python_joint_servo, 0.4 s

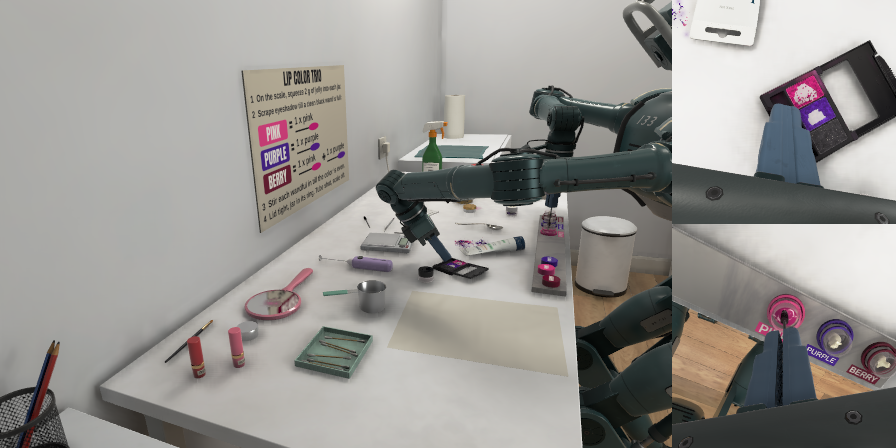R joints 99 35 -91 138 -84 86 63, 276 -87 99, 4 3 -100, 64 -77 0, 2. L joints 87 23 -102 54 -56 99 -127, 496 155 24, -52 -23 -82, -40 92 0, 0. Torso joints 259. Base. Camera 296 1169 458, 40 -86 -32, -91 -41 -5
right.servo_j([1.733, 0.611, -1.582, 2.401, -1.469, 1.508, 1.096])
right.gripper.move(0.002)
left.servo_j([1.525, 0.409, -1.789, 0.945, -0.975, 1.722, -2.217])
left.gripper.move(0.000)
torso.move(0.259)
base.move(0.000, 0.000, 0.000)

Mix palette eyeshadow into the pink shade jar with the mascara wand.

right.servo_j([1.734, 0.639, -1.577, 2.419, -1.464, 1.511, 1.086])
right.gripper.move(0.000)
left.servo_j([1.516, 0.408, -1.793, 0.945, -0.982, 1.712, -2.220])
